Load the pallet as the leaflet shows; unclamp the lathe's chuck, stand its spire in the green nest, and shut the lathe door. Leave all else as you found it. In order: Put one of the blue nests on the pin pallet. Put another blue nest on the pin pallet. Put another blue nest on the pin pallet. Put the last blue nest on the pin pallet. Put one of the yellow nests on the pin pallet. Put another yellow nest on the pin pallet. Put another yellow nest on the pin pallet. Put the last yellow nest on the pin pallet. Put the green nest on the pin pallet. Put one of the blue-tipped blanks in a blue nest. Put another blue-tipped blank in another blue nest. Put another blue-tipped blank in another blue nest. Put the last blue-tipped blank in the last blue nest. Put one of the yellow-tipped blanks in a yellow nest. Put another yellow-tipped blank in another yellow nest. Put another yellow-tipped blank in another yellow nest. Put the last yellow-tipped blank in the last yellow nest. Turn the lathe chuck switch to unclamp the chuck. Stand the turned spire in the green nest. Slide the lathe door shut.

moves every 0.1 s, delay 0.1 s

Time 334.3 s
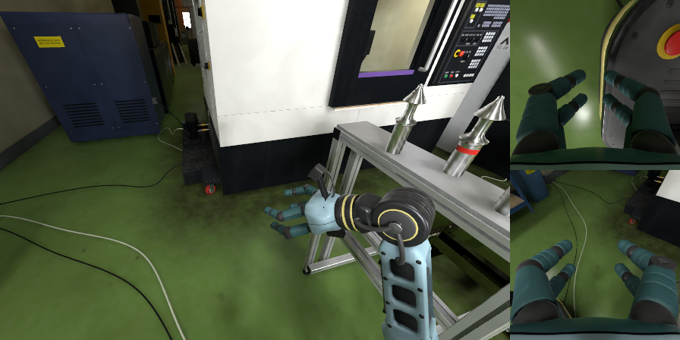C534 R517579334433550555564500577056t519464631i519536631m481536631r481464631e568616266 L443752239500600500600500500022t518519631i519481631m481481631r481519631e433622227 E500534

B524513488
B528515486
B532517485
B535519484
B538521483
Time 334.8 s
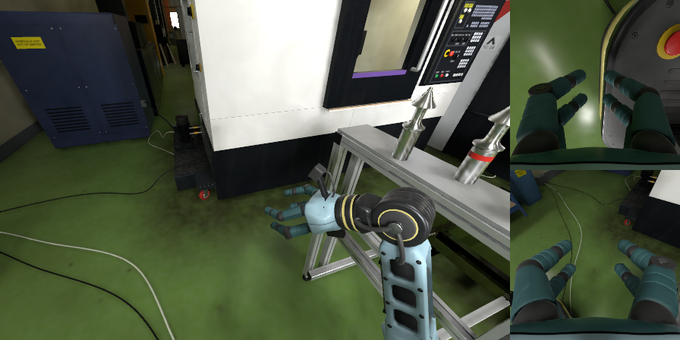C534 R517579334433550556564500577056t519464631i519536631m481536631r481464631e568616266 L443752239500600500600500500022t518519631i519481631m481481631r481519631e433622227 E500534

B541522481
B544524479
B547525477
B549527476
B552528476
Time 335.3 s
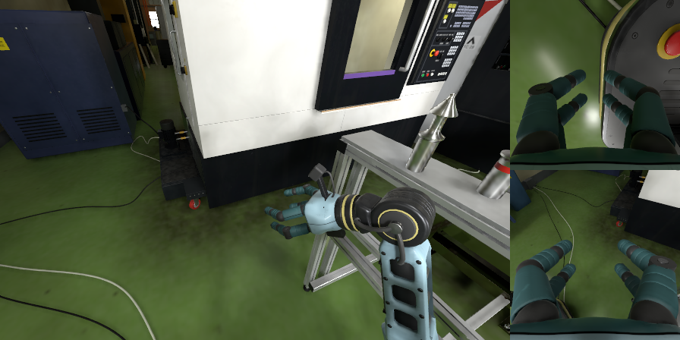C534 R517579334433550555564500577056t519464631i519536631m481536631r481464631e568616266 L443752239500600500600500500022t518519631i519481631m481481631r481519631e433622227 E500534

B555529475
B557530473
B559532472
B561533471
B563534470
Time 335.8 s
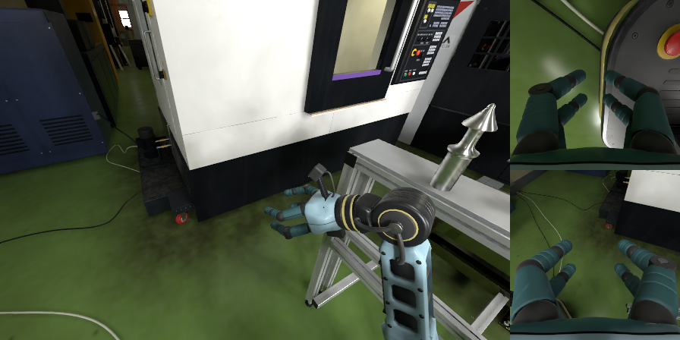C534 R517579334433550555564500577056t519464631i519536631m481536631r481464631e568616266 L443752239500600500600500500022t518519631i519481631m481481631r481519631e433622227 E500534

B565534470
B566535469
B567535469
B568536468
B569536467
